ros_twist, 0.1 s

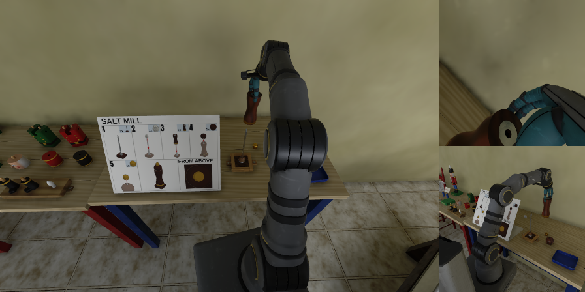R 586 -134 1067, 0 0 -100, 98 -21 -1, 50, tips 13 4 105, 20 66 105, 6 67 105. Base. Camera 17 140 1446, 65 -16 -74, -23 -97 0

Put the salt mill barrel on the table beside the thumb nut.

twist: {linear: {x: 0.079, y: -0.045, z: -0.204}, angular: {x: 0.00, y: 0.00, z: 0.00}}
gripper: {position: 0.035}
thumb: {thumb_x: 0.000, thumb_y: 0.000, thumb_z: 0.000}
index: {index_x: 0.000, index_y: 0.000, index_z: 0.000}
middle: {middle_x: 0.000, middle_y: 0.000, middle_z: 0.000}
cmd_vel: {linear: {x: 0.000, y: 0.000}, angular: {z: 0.00}}
